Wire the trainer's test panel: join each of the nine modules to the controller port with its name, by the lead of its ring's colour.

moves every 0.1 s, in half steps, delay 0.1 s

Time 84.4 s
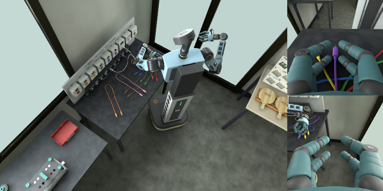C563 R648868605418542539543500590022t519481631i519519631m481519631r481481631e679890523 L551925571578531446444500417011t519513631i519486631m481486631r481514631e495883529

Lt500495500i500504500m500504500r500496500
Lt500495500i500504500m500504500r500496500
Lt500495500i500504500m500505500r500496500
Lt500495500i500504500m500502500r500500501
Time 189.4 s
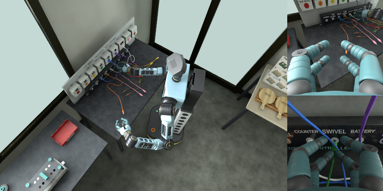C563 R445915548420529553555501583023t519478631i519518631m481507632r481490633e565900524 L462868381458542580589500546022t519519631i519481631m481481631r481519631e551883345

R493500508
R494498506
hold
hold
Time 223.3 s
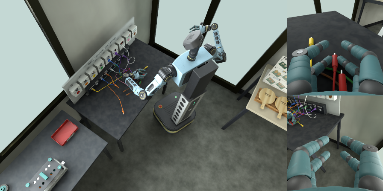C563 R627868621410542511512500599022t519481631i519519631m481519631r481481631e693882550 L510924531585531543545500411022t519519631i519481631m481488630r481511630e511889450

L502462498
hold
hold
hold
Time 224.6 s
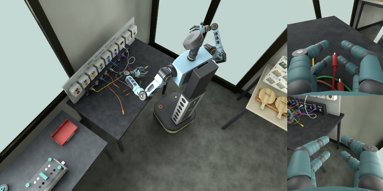C563 R627868620410542511512500599022t519481631i519519631m481519631r481481631e693882550 L513918532585531542544500410022t519519631i519481631m481488630r481511630e511888449

hold
hold
L504502500
hold
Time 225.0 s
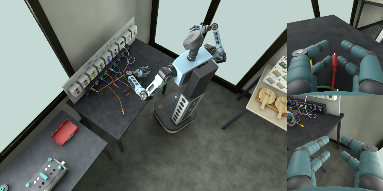C563 R627868620410542511512500599022t519481631i519519631m481519631r481481631e693882550 L518921535586531541543500410022t519519631i519481631m481488630r481511630e514890450

hold
hold
hold
L500500500
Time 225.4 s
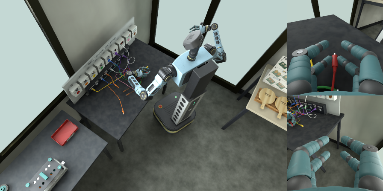C563 R627868620410542511512500599022t519481631i519519631m481519631r481481631e693882550 L518921535586531541543500410022t519519631i519481631m481488630r481511630e514890450

hold
hold
hold
hold
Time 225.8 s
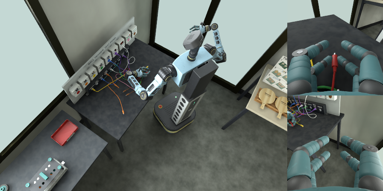C563 R627868620410542511512500599022t519481631i519519631m481519631r481481631e693882550 L518921535586531541543500410022t519519631i519481631m481488630r481511630e514890450

L504508500
L506516500
L508520503
L508520503
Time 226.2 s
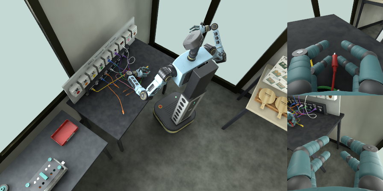C563 R627868620410542511512500599022t519481631i519519631m481519631r481481631e693882550 L519922535586531541543500410022t519519631i519481631m481488630r481511630e514890450

hold
hold
hold
L502500498
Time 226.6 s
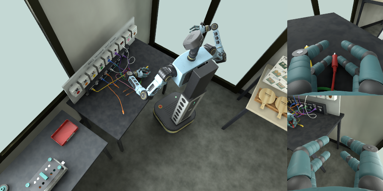C563 R627868620410542511512500599022t519481631i519519631m481519631r481481631e693882550 L519925536586531541543500410022t519519631i519481631m481488630r481511630e514891451

L502500498
hold
hold
Lm500513494r500488494
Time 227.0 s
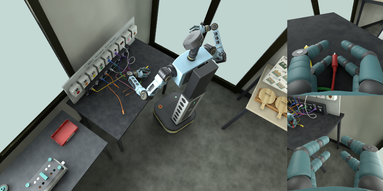C563 R627868620410542511512500599022t519481631i519519631m481519631r481481631e693882550 L520925535586531541543500410022t519519631i519481631m481488630r481511630e514891451

Lm500503499r500497499
Lt500502500i500498500m500498500r500502500
Lt500503500i500497500m500497500r500503500
Lt500501500i500498500
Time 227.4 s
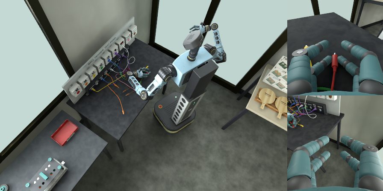C563 R627868620410542511512500599022t519481631i519519631m481519631r481481631e693882550 L520925535586531541543500410023t519520631i519480631m481487630r481513630e514891451

hold
Lm500495500r500505500
Lt500501500m500495501r500506501
Lt500501500m500495501
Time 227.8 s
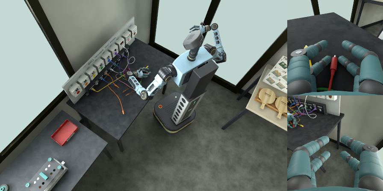C563 R627868620410542511512500599022t519481631i519519631m481519631r481481631e693882550 L520925536586531541543500410026t519521631i519479631m481484630r481515630e514891451

Lr500504501
hold
hold
L486498495500508500500t500496500i500505500m500504500r500496500
L473496490500514500500
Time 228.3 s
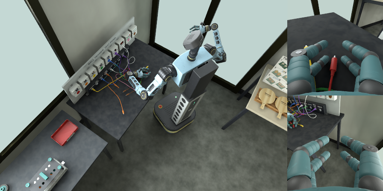C563 R627868620410542511512500599022t519481631i519519631m481519631r481481631e693882550 L520925536586531541543500410027t519522631i519479631m481479631r481521631e514891451

L463496487500518500500t500496500
L463498487500516500500t500495498i500509497m500509497r500492497
L469502490t500499500i500501500m500501500r500499500
L477504490t500494498i500510496m500510497r500490497
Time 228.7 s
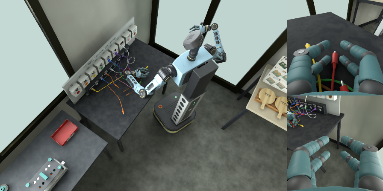C563 R627868621410542511512500599022t519481631i519519631m481519631r481481631e693882550 L515925534589530535536500407016t519517630i519484631m481484630r481516630e511890455

L486504493t500501501i500497501m500497501r500502501
Lm500496501r500503501
L496502498m500495502r500504502
Lm500496502r500504502
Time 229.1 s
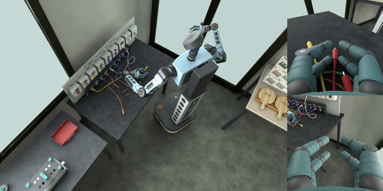C563 R627868620410542511512500599022t519481631i519519631m481519631r481481631e693882550 L512925533589530533534500406013t519515630i519486630m481486630r481514630e509889457

Lm500496501
hold
Lr500503500
hold
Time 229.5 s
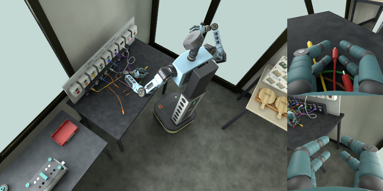C563 R627868621410542510512500599022t519481631i519519631m481519631r481481631e693882550 L512925533589531533534500406016t519516631i519484631m481483631r481516631e509889458

Lr500504500
Lt500497500i500503500m500502501r500499501
Lt500496500i500504500m500504500r500496500
Lt500496500i500504500m500505500
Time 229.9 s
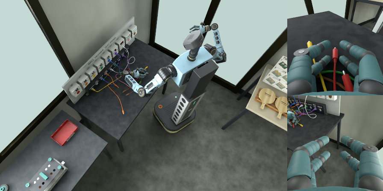C563 R627868620410542511512500599022t519481631i519519631m481519631r481481631e693882550 L512925533589531533534500406016t519516631i519484631m481483631r481517631e509889458

Lt500496500i500504500m500507499r500494499
Lt500496500i500504500
L502502498t500496500i500504500m500507499r500495500
Lt500496500i500504500m500502499r500501500
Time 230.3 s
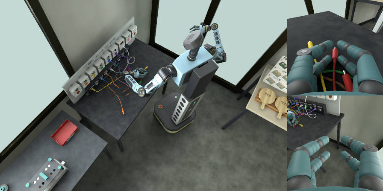C563 R627868621410542511512500599022t519481631i519519631m481519631r481481631e693882550 L512925533589531533534500406006t519511631i519489631m481486632r481513631e509889458

Lt500496500i500504500r500501500
Lt500496500i500504500r500501500
Lt500495500i500505500
Lt500495500i500505500
